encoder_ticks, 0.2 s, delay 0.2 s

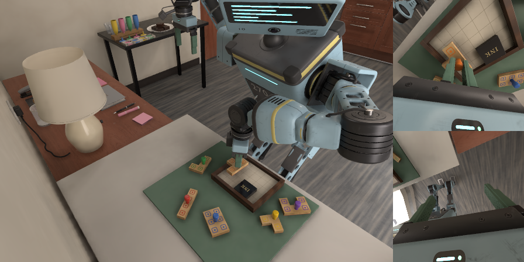R joints 31 131 36 122 142 -92 46, 325 -285 337, 0 0 -100, 0 -100 0, 110. L joints 140 42 -110 127 -84 75 38, 403 159 79, 1 -1 -100, 69 72 0, 16. Torso joints 350. Base. Camera 833 611 714, -40 -67 -63, -84 54 -5
2399,3536,2452,3432,3661,1005,2572,110,3645,2524,792,3497,1098,2899,2484,16,350,0,0,2048

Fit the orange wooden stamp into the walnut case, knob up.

2400,3536,2452,3432,3661,1005,2572,110,3644,2525,793,3497,1103,2901,2504,0,350,0,0,2048
